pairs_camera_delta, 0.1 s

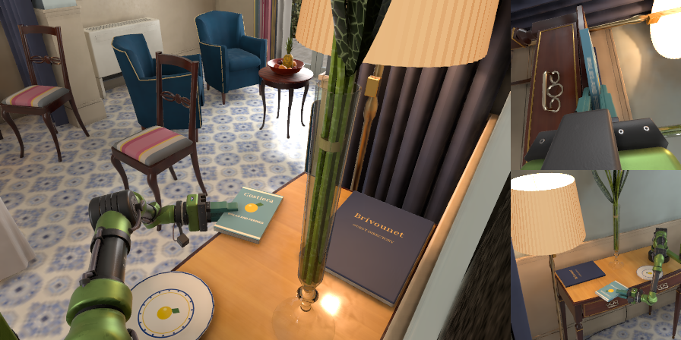R -59 111 948, 99 -4 9, 2 -83 -55, 18. Camera 626, 1 -83 -55

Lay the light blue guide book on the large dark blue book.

position x=+0 y=-5 z=-4 rotation rx=+0.1 ry=-0.1 rz=+0.0 grip=-18
